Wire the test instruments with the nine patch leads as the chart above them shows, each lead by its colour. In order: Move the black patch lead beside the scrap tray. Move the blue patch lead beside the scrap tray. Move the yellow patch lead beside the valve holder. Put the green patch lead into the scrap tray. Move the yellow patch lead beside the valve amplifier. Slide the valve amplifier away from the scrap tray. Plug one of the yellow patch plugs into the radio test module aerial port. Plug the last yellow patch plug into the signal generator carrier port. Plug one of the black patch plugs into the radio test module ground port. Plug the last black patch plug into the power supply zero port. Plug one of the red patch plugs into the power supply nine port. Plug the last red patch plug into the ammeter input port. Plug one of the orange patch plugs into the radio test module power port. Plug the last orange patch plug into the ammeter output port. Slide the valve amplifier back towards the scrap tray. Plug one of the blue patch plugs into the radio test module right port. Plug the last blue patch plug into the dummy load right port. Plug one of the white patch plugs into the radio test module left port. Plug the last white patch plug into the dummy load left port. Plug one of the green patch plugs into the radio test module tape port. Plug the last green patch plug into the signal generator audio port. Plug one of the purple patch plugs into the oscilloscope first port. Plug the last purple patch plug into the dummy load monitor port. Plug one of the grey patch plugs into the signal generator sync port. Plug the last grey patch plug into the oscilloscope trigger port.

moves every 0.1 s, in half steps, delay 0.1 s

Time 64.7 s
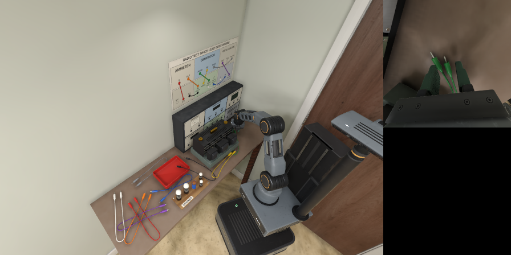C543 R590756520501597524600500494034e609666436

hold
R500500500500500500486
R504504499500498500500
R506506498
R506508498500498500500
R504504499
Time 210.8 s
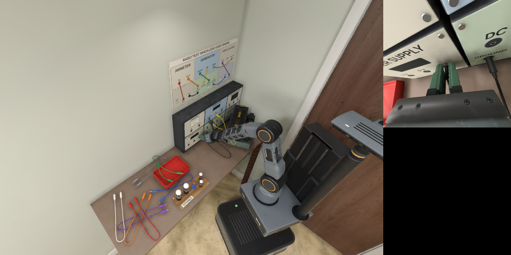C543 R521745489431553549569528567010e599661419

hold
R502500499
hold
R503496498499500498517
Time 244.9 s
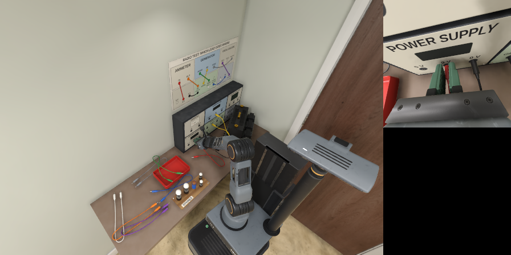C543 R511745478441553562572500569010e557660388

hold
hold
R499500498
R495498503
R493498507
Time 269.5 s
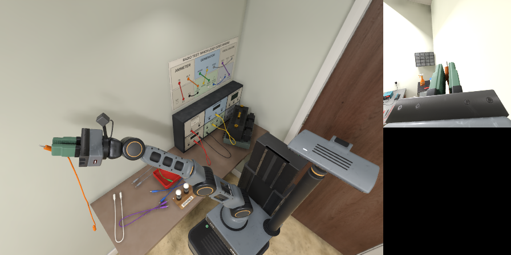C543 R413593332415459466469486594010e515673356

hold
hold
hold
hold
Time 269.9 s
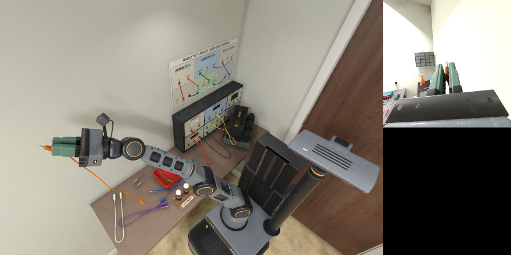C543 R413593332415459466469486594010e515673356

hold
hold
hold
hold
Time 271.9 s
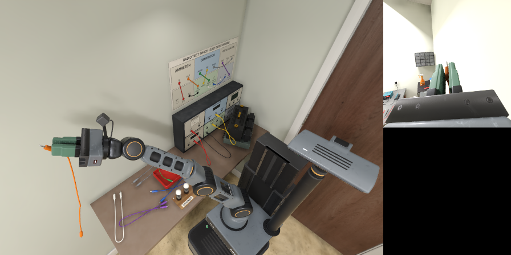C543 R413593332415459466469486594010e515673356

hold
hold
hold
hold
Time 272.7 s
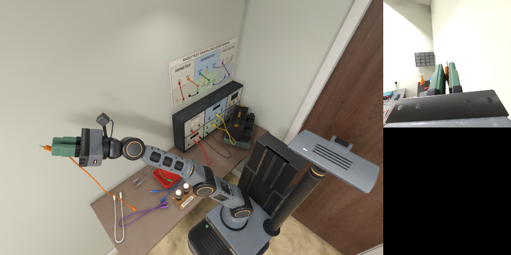C543 R413593332415459466469486594010e515673356

hold
hold
hold
hold
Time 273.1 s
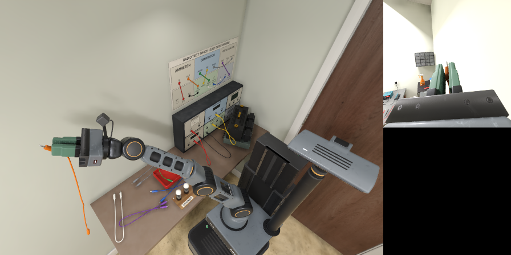C543 R413593332415459466469486594010e515673356

hold
hold
hold
hold
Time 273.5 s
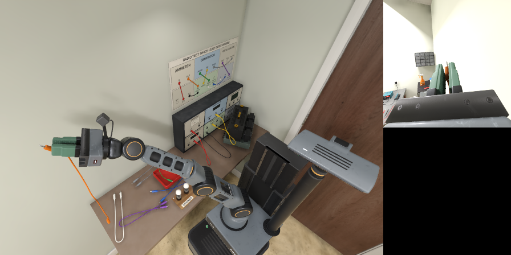C543 R413593332415459466469486594010e515673356

hold
hold
hold
hold
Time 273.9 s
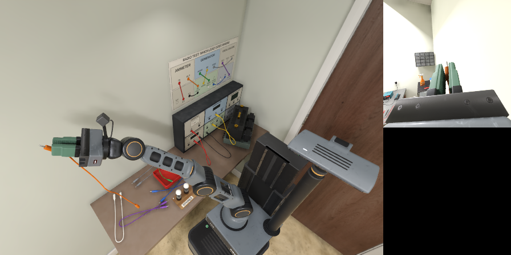C543 R413593332415459466469486594010e515673356

hold
hold
hold
hold
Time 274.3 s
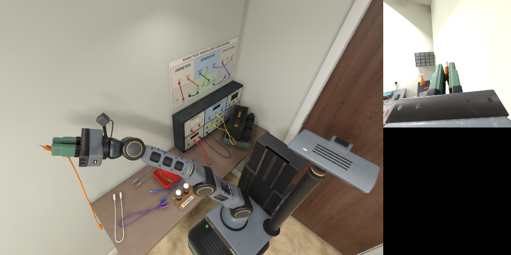C543 R413593332415459466469486594010e515673356

hold
hold
hold
hold
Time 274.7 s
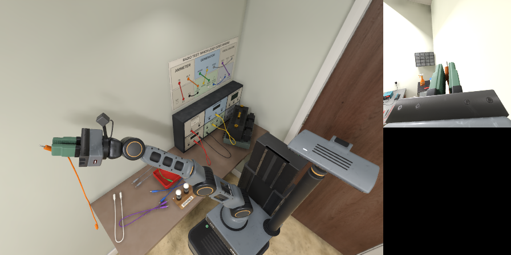C543 R413593332415459466469486594010e515673356

hold
hold
hold
hold
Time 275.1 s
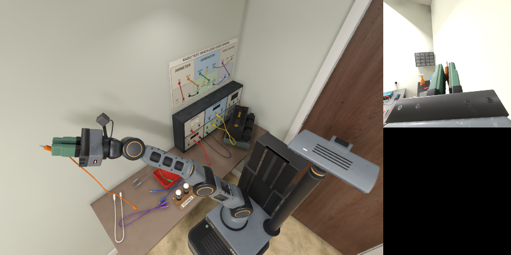C543 R413593332415459466469486594010e515673356

hold
hold
hold
hold
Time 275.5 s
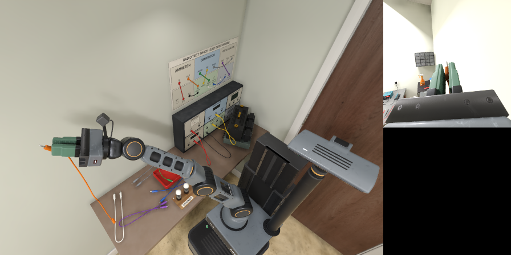C543 R413593332415459466469486594010e515673356

hold
hold
hold
hold
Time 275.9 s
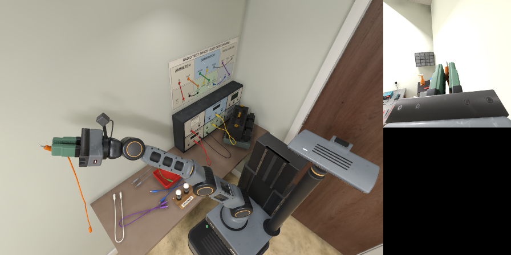C543 R413593332415459466469486594010e515673356

hold
hold
hold
hold
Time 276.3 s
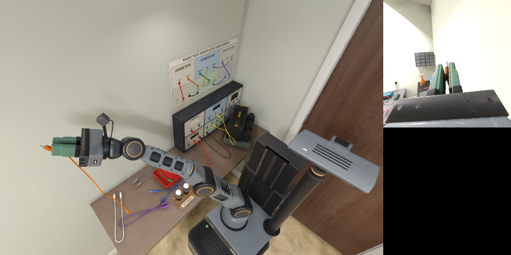C543 R413593332415459466469486594010e515673356

hold
hold
hold
hold
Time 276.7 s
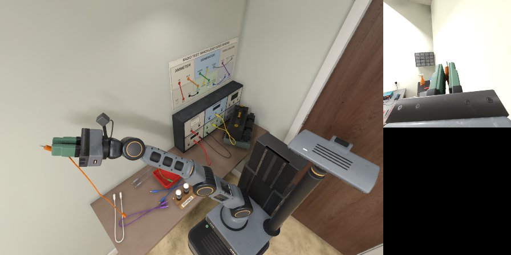C543 R413593332415459466469486594010e515673356

hold
hold
hold
hold
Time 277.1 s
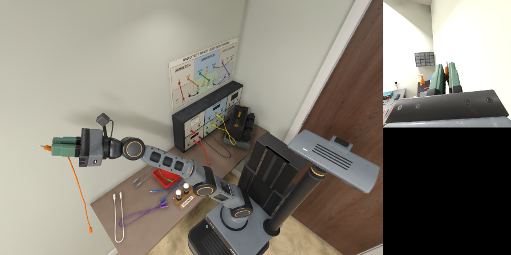C543 R413593332415459466469486594010e515673356

hold
hold
hold
hold
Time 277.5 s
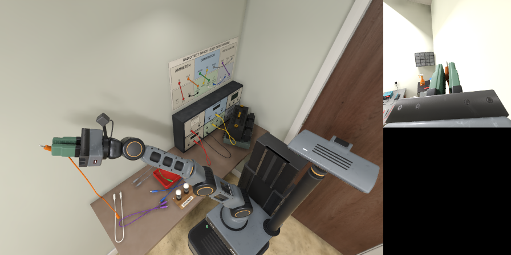C543 R413593332415459466469486594010e515673356

hold
hold
hold
hold
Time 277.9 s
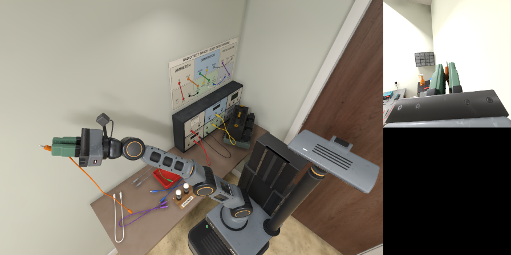C543 R413593332415459466469486594010e515673356

hold
hold
hold
hold
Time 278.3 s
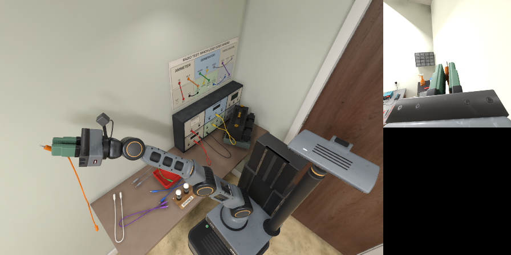C543 R413593332415459466469486594010e515673356

hold
hold
hold
hold
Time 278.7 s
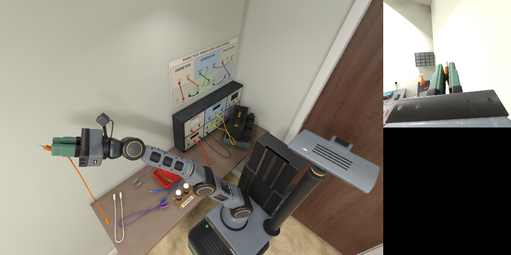C543 R413593332415459466469486594010e515673356

hold
hold
hold
hold
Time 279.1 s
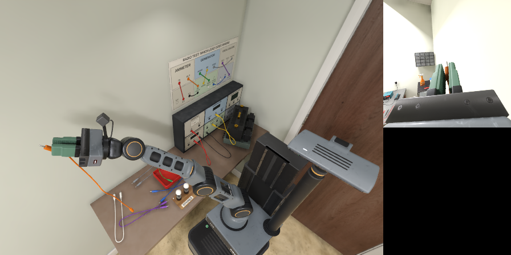C543 R413593332415459466469486594010e515673356

hold
hold
hold
hold
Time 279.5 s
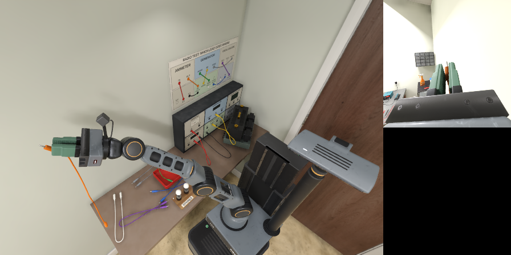C543 R413593332415459466469486594010e515673356

hold
hold
hold
hold
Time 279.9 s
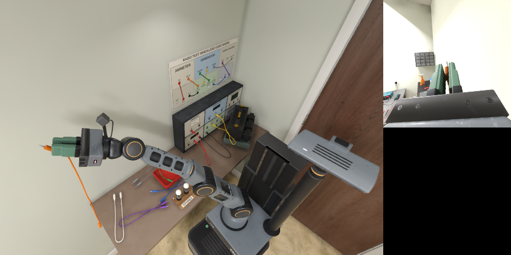C543 R413593332415459466469486594010e515673356

hold
hold
hold
hold
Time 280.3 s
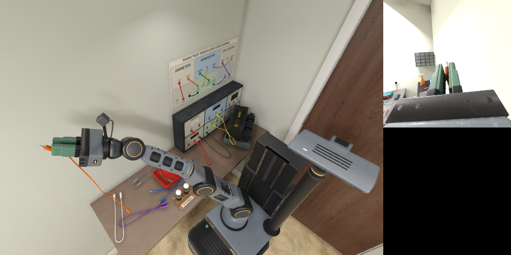C543 R413593332415459466469486594010e515673356

hold
hold
hold
hold
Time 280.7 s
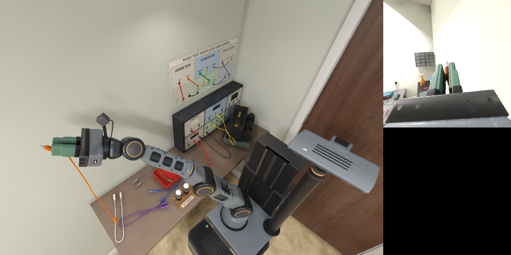C543 R413593332415459466469486594010e515673356

hold
hold
hold
hold
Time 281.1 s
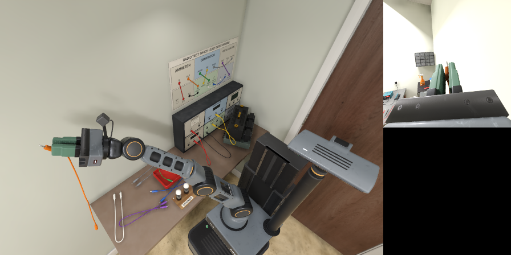C543 R413593332415459466469486594010e515673356

hold
hold
hold
hold
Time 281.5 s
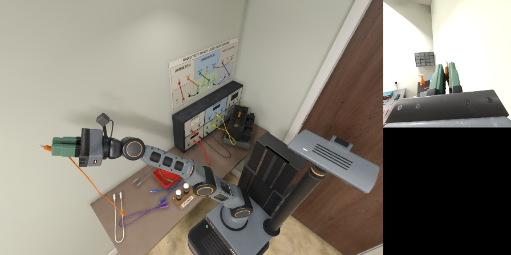C543 R413593332415459466469486594010e515673356

hold
hold
hold
hold
